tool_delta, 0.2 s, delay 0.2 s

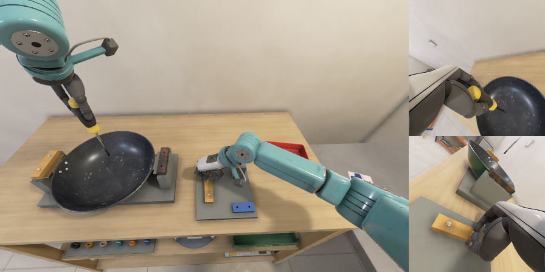R 11 545 312, 0 100 0, -96 0 28, 0, tips 17 35 107, 19 53 109, 7 43 68. L -291 242 319, 0 100 0, 81 0 -59, 23, tips 15 -26 124, 23 -64 126, 6 -63 125. Base. Head -3 46. Camera 576, 0 72 70, 100 0 0

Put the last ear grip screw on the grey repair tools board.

R500500501t500502499i500498499m500500500 L500500500500500500485t503479494i499513496m500508497 B500500500
